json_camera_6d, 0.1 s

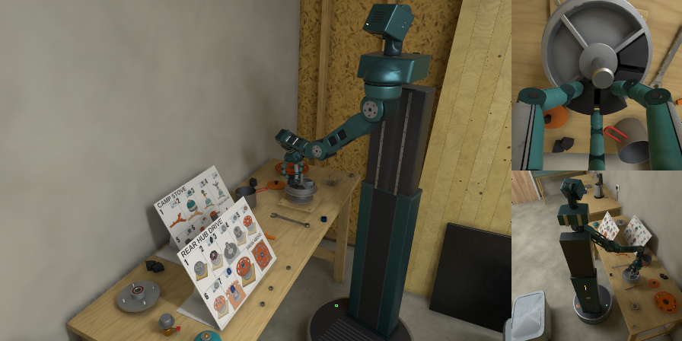R 198 36 1942, 4 93 36, -77 25 -58, 43, tips 0 -29 151, 26 15 151, -27 15 151. Base. Camera 996, -2 -91 -42
{"arm": {"position": [0.198, 0.036, 1.942], "rotation": [0.632, 0.253, -0.732, -0.774, 0.253, -0.581], "gripper": 0.043, "thumb": [0.000, -0.029, 0.151], "index": [0.026, 0.015, 0.151], "middle": [-0.027, 0.015, 0.151]}, "base": [0.000, 0.000, 0.000]}

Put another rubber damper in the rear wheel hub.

{"arm": {"position": [0.198, 0.040, 1.943], "rotation": [0.636, 0.253, -0.729, -0.771, 0.255, -0.584], "gripper": 0.028, "thumb": [-0.001, -0.002, 0.138], "index": [-0.012, -0.001, 0.127], "middle": [0.011, -0.007, 0.124]}, "base": [0.000, 0.000, 0.000]}
